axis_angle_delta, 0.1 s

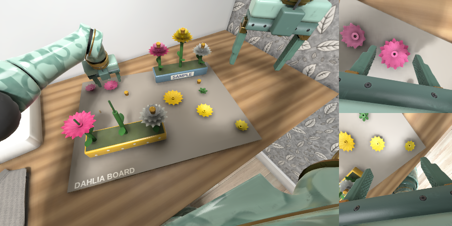R 380 -337 1031, 0 0 -100, -61 -79 0, 92. L 717 17 826, 31 0 -95, 1 -100 0, 71. Base. Head -24 54. Camera 194 -30 1228, 54 -24 -81, -41 -91 0

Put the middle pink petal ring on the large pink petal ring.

right position: 0.0 0.0 0.0
left position: 0.0 0.0 -1.1; gripper: 6.8
base: 0.0 0.0 0.0
head: 0.2 -0.1
